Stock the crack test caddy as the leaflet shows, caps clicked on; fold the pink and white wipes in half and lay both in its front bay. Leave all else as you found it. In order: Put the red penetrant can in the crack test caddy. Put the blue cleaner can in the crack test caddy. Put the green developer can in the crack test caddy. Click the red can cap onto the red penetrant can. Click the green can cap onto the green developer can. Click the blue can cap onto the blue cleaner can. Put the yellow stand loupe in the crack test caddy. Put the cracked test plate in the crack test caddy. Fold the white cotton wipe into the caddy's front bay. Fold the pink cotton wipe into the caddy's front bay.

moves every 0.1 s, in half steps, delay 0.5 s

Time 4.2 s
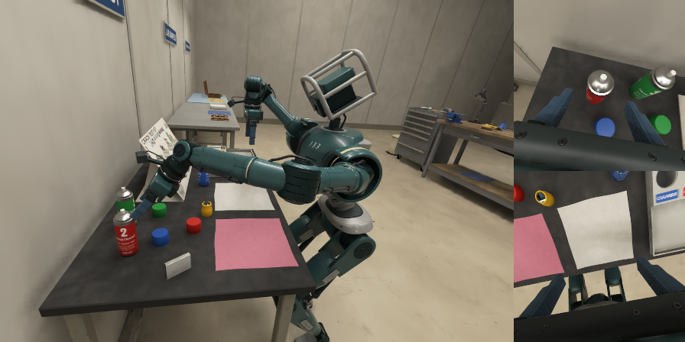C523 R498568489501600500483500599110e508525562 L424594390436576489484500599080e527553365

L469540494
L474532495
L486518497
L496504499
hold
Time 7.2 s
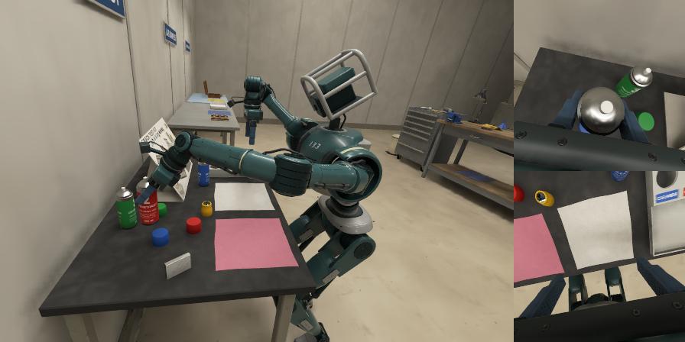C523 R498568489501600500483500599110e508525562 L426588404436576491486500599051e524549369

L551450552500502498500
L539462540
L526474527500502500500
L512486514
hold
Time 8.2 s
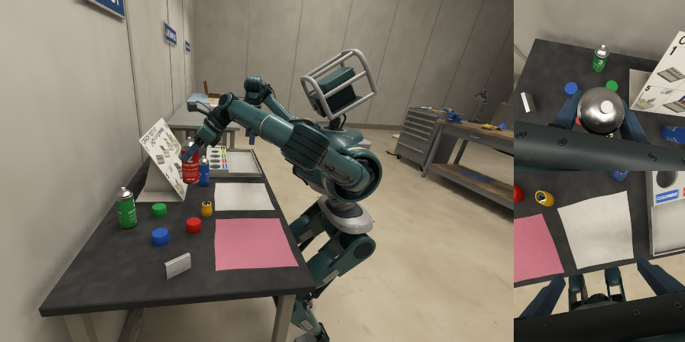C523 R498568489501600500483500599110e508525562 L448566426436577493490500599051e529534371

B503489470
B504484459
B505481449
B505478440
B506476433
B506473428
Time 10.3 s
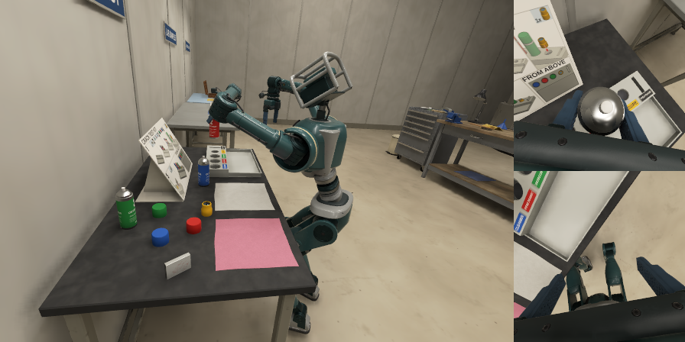C523 R525568581501600500552500585110e581525629 L446567566447577537558500582051e471535471

L510510500
L520524500
L535542500
L547554500
L557564500500502500500
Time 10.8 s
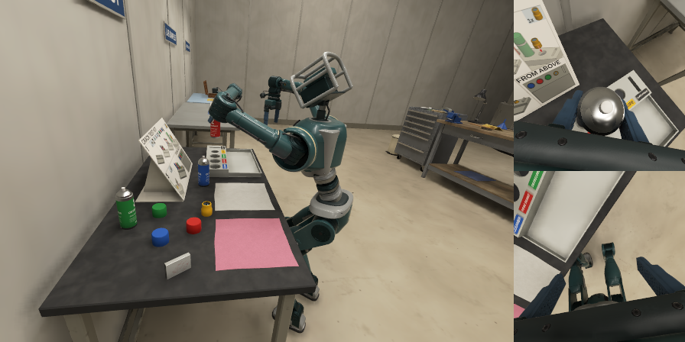C523 R526568581501600500552500585110e582525629 L447566567448577537558500581051e471535472

L559570501
L557568500
L553562501
L540546501
L527530499
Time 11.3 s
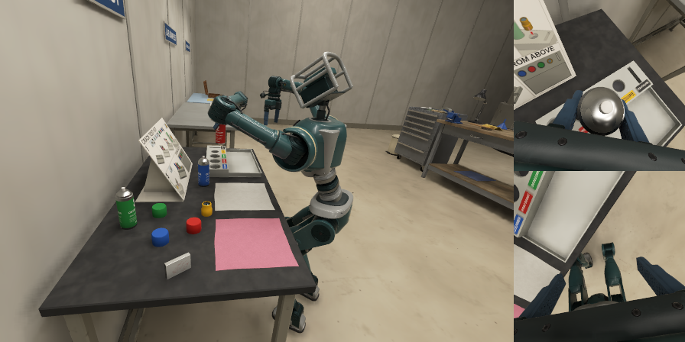C523 R526568581501600500552500585110e582525629 L457579567448576538559500581051e470537473

L513514498
hold
hold
hold
L486500497
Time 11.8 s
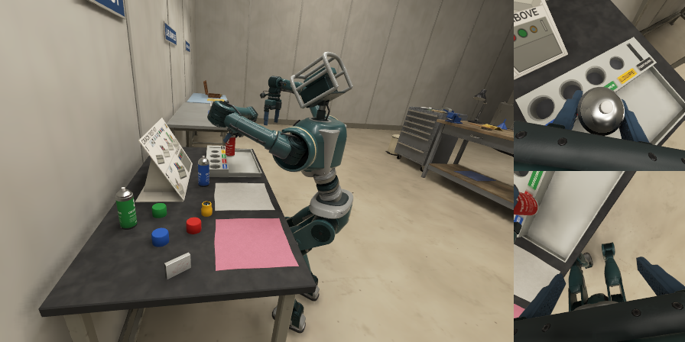C523 R526568581501600500552500585110e582525629 L469593567448576538559500581051e469541477

L469500492
L448502486
L436502484
L428504483
L430506483500500498500e498510469
L450516487
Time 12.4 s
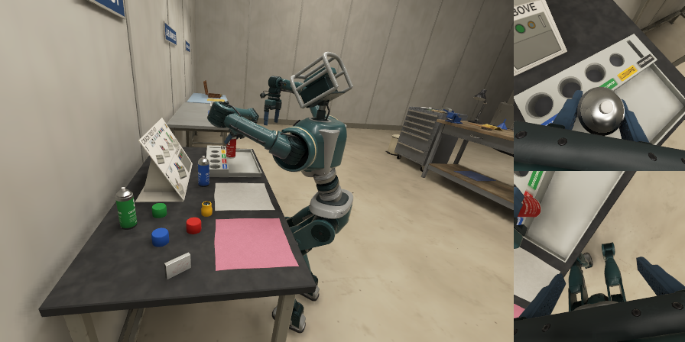C523 R526568581501600500552500585110e582525629 L467594567448576538559500581051e468542476

L471524493
L489530496
L498530498
L502532498
L500534500
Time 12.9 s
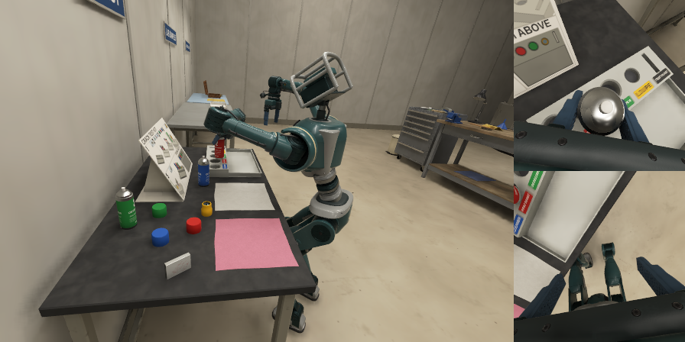C523 R526568581501600500552500585110e582525629 L449596562449577538559500581051e467546467

L500534500
L502530500
L502516500
L500504500
hold
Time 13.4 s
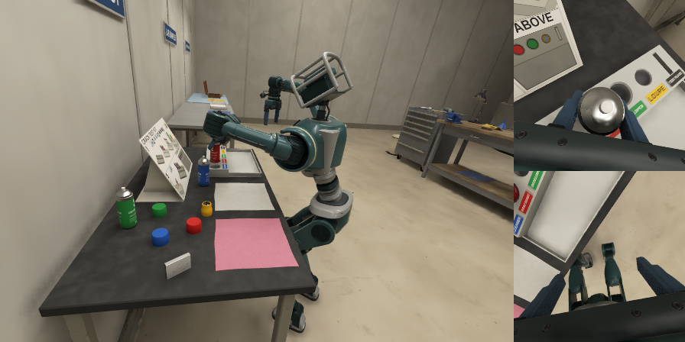C523 R526568581501600500552500585110e582525629 L447604562449577538559500581051e466550468

hold
L500504500498500500515
hold
hold
hold
hold
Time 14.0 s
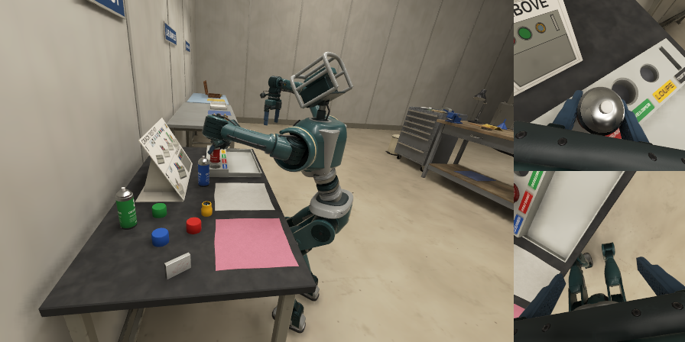C523 R526568581501600500552500585110e582525629 L447609562448577538559500581051e465552468

hold
L507484495
L517466487
L526446478
L530436471498500498514
L522440449494496489500
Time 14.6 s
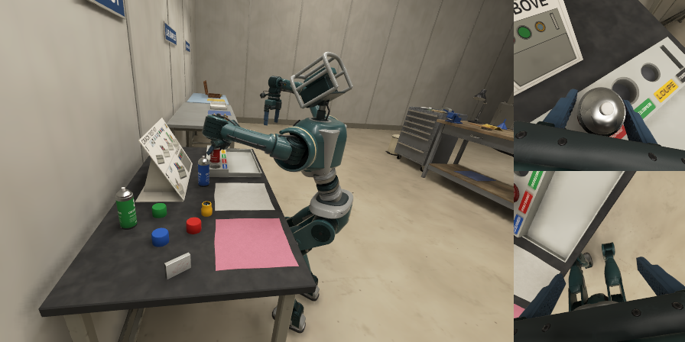C523 R526568581501600500552500585110e582525629 L447610562449577537559500581066e465552469

L507454426488490477500
L495472414485488471500
L488484412483486468500e514496444
L484490412481486468500e515496452
L484492412481486468500
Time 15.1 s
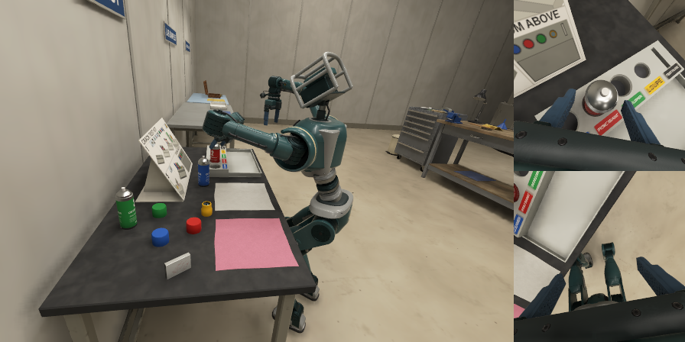C523 R526568581501600500552500585110e582525629 L453596554451579535558500581080e467546461

L484494412481486468500
L483494414484486467500
L485496418483488468500
L485500424483488472500
L489502439487490479500
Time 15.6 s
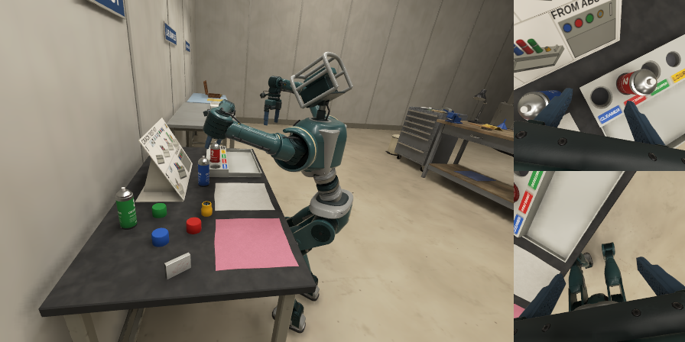C523 R526568581501600500552500585110e582525629 L450591531472594517547498588080e471545446

L493502460491494484500
L496500479
hold
hold
hold
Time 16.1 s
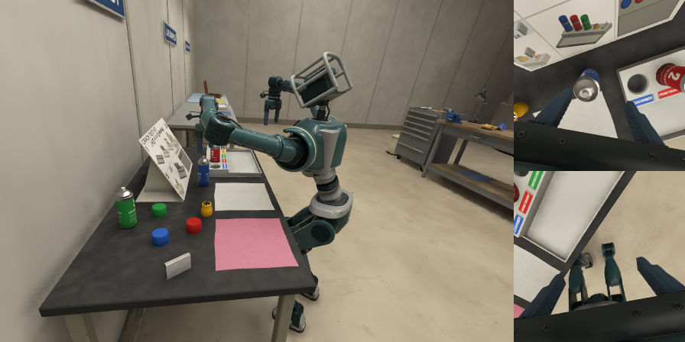C523 R526568581501600500552500585110e582525629 L446590510497600502537499593080e473548439

L500518500500498500500
L500538500e501506494
L500556500500498502500
L500564500
L500566500
L500562500
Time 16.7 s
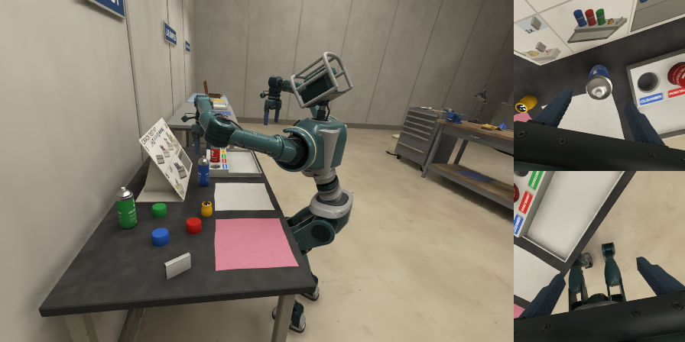C523 R526568581501600500552500585110e582525629 L446590507500600500536500593080e473549439

L500554498
L500542498
L500524500
hold
hold
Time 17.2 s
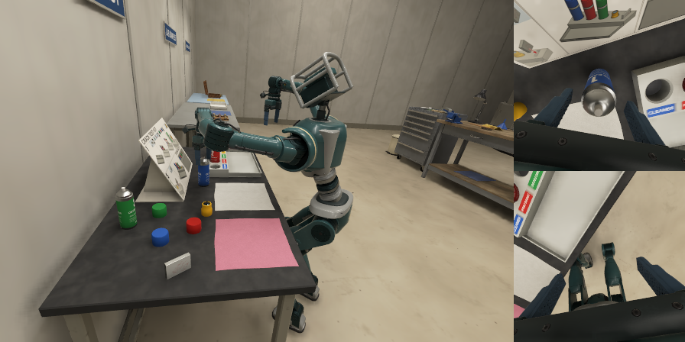C523 R526568581501600500552500585110e582525629 L446606507500600499535501594080e472554437

L500500500500500500460
L500500500500500500460
L500500500500500500460
L500500500500500500460
L500500500500500500460
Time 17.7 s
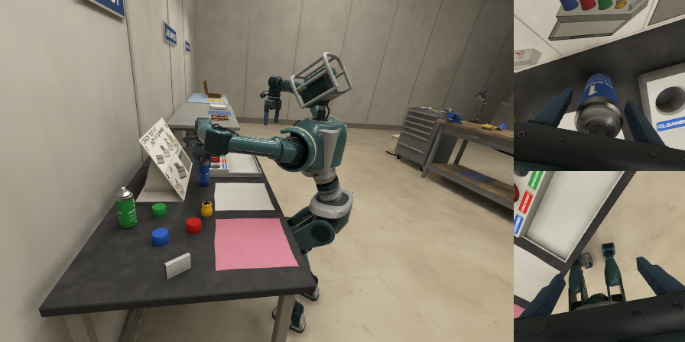C523 R526568581501600500552500585110e582525629 L446614507499600500535501594080e472556437

L500500500500500500460
L500500500500500500490
L500500500500500500490
L500500500500500500490
hold
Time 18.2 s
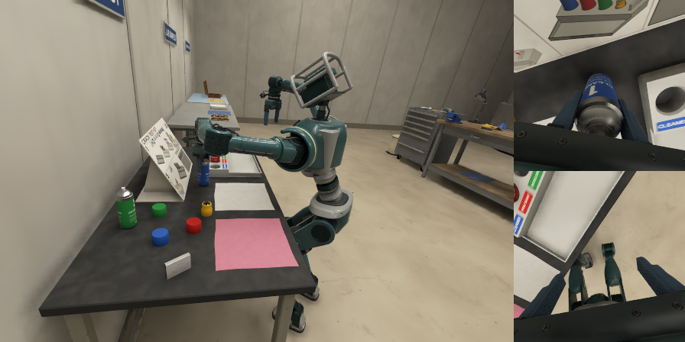C523 R526568581501600500552500585110e582525629 L446614507499600500535501594051e472556437

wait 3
L502482502
L502460509500502500500
L506436525500506500500e496472520
L510424545500510500500e493458537
L518436570500516500500
L524460592500522500500
L524480600500524498500
L523488596502524498500
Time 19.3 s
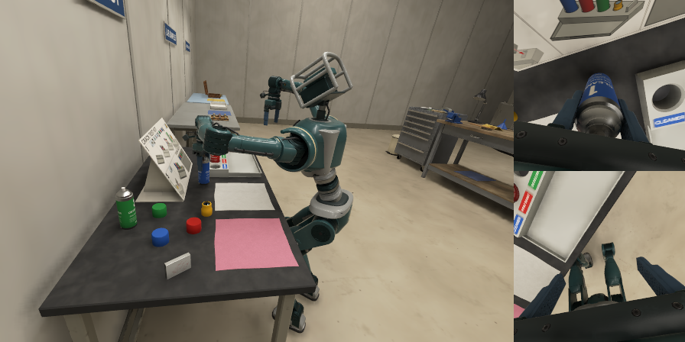C523 R526568581501600500552500585110e582525629 L446608508500600500536501593051e472553439

L519494573502518500500
L513496549502512500500
L508498524
hold
hold
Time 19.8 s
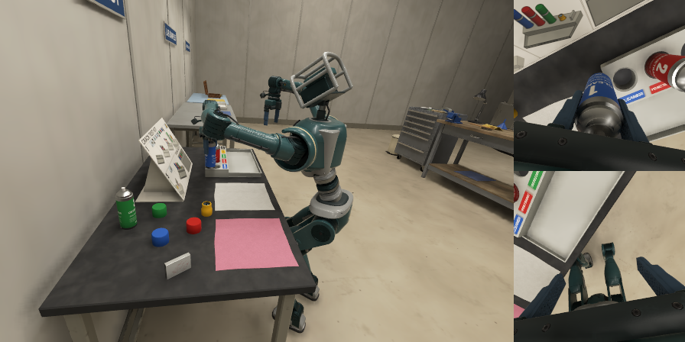C523 R526568581501600500552500585110e582525629 L452596530501600499552500585051e468546459

hold
hold
hold
L498514502
L496530501498500502500e499502506
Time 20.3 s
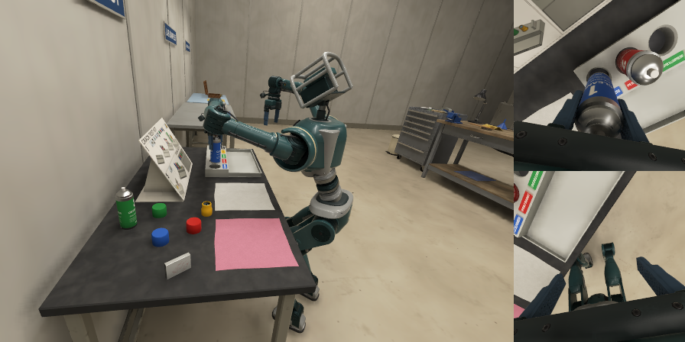C523 R526568581501600500552500585110e582525629 L454596539500600500558499581051e467545465

L498536502
L498530500
L500534498
L500538500
L500540500
L500534500
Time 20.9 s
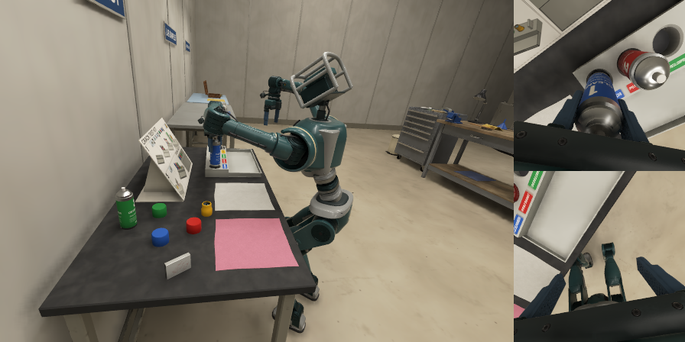C523 R526568581501600500552500585110e582525629 L454601539500600499558501581051e467546466

L500520500
L500504500
hold
hold
L500502500500500500515
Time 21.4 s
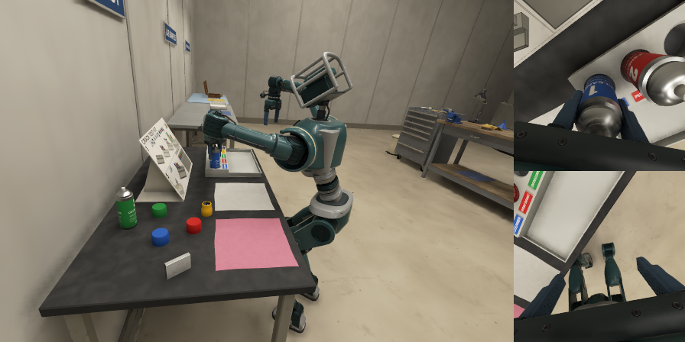C523 R526568581501600500552500585110e582525629 L454611539500600499558501581051e466551466

hold
hold
hold
L500500500
hold
hold
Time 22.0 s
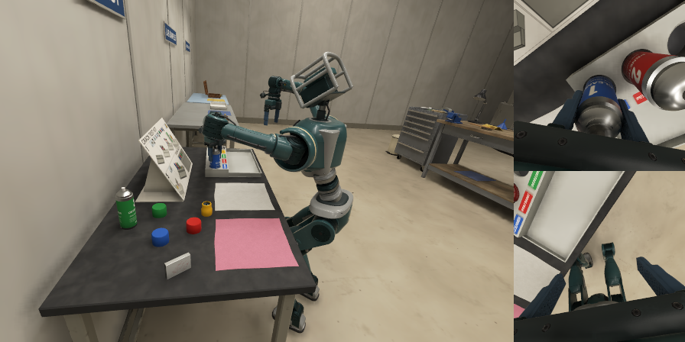C523 R526568581501600500552500585110e582525629 L454611539500600500558501581057e466551466

L500484500
L500464500
L500440502
L498424498500500500514
L495418483500494500500
L492422464500486502500e515464472
L487434439497478504500
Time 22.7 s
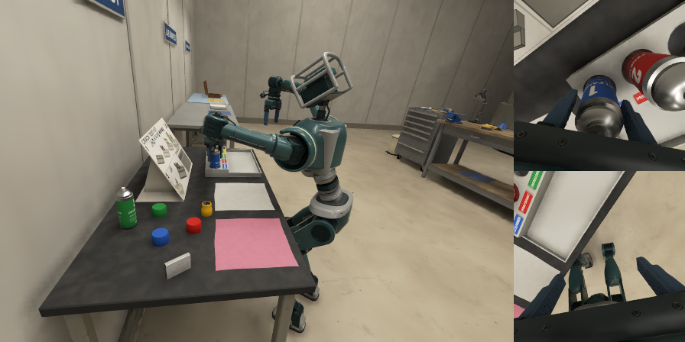C523 R526568581501600500552500585110e582525629 L454609539500600500558501581066e466550466

L485446416497472506500
L481464405499466506500
L480478401499464506500
L480490399499464506500
L480496397497464506500e529514422
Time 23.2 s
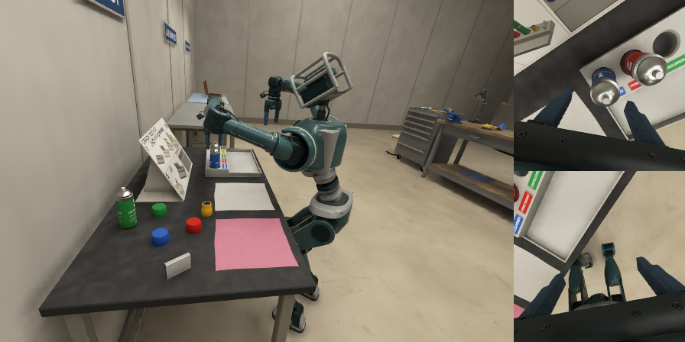C523 R526568581501600500552500585110e582525629 L452589534498600500552501585080e469542459

L478498396497464508500
L478498400499466508500
L476500400499466506500
L471500401497464506500
L466498406497464508500
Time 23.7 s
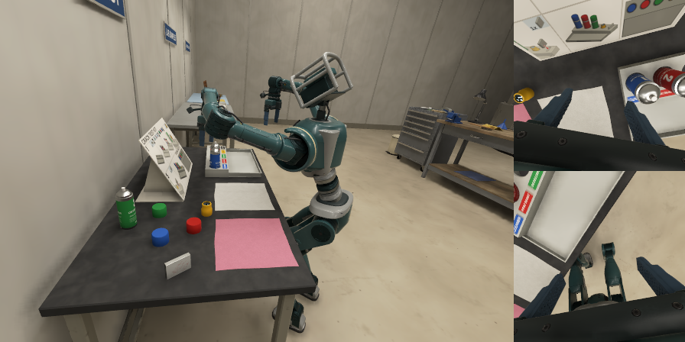C523 R526568581501600500552500585110e582525629 L447582508493600498523504597080e475544438

L460498409497464508500
L453500410497464506500
L447500411499464506500
L442502414499466508500e510506488
L438504417497466508500e507500493
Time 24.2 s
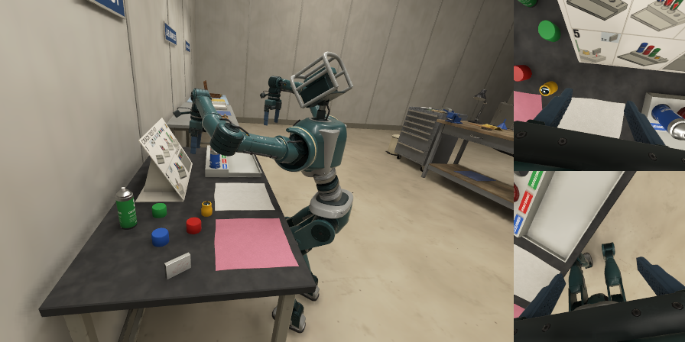C523 R526568581501600500552500585110e582525629 L440582480489599493489505599080e483552422

L436506417497464508500
L436512417499464508500
L436518417498464510500
L437522419496466509500
L439524422497468508500
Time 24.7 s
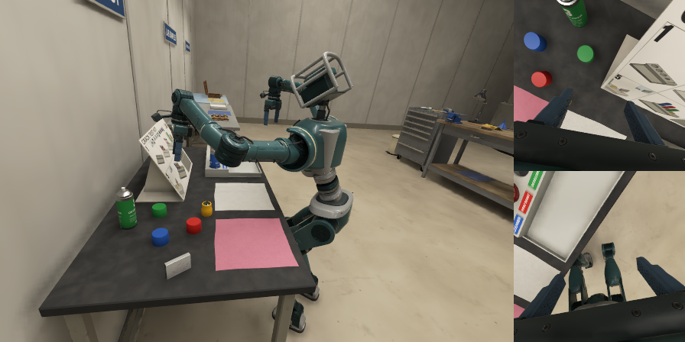C523 R526568581501600500552500585110e582525629 L426582456486598488456505590080e486555417

L444524429497470508500
L457520445499476506500
L470512464499484504500
L484504485
L494500497
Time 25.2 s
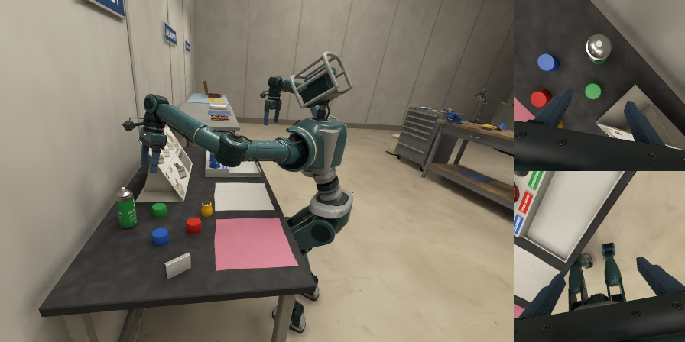C523 R526568581501600500552500585110e582525629 L409586434485597482429502570080e484556420

L498500500
L498500500500500502500
hold
hold
L498518498
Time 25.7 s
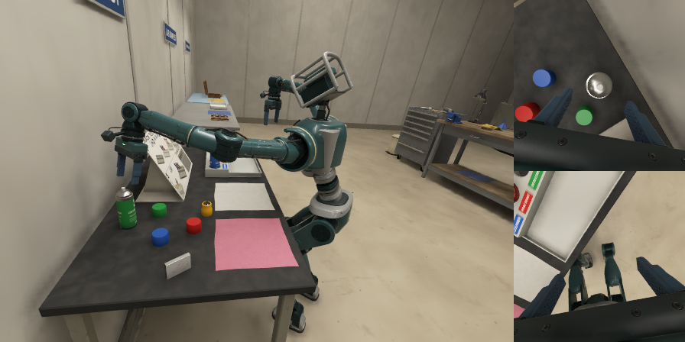C523 R526568581501600500552500585110e582525629 L401590423486597479419500558080e481555424

L497538493
L496556489
L494562487
L492564486e498510498
L492560486
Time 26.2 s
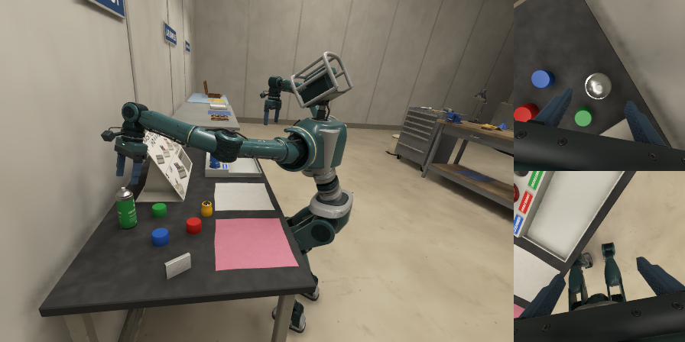C523 R526568581501600500552500585110e582525629 L400590423484596479419500558080e481555423

L492550488
L494542491
L497524495
hold
hold
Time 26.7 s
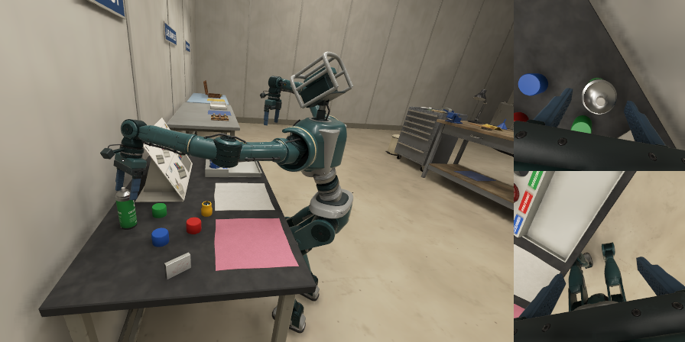C523 R526568581501600500552500585110e582525629 L399606420485596479419500558080e481559422

L500498500500500500460
L500500500500500498460
L500500500500500500460
L500500500500500500460
L500500500500500500460
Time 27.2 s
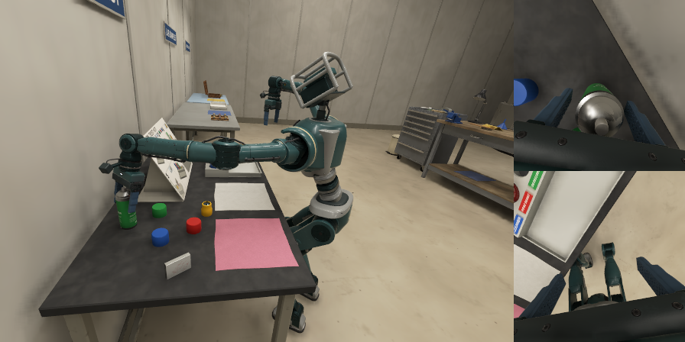C523 R526568581501600500552500585110e582525629 L398613419485596479419500558080e481561422

L500500500500500500460
L500500500500500500490
L500500500500500500490
L500500500500500500490
hold
